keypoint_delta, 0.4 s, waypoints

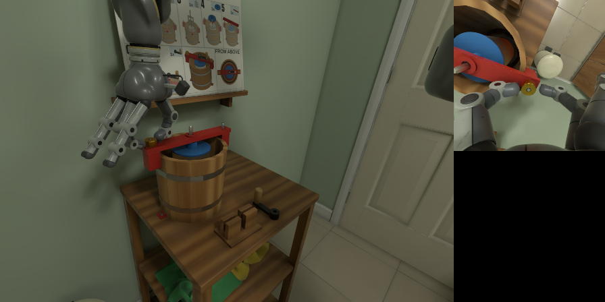R -167 214 479, -2 100 -3, -46 -4 -89, 35, tips 0 -30 157, 30 124 157, 0 28 160, -30 125 157. Base. Camera 438, 2 42 91, 100 -5 0

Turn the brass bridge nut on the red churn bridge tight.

R497500502470500482547501512t500512500i500499500m500488500r500500500 B500500500
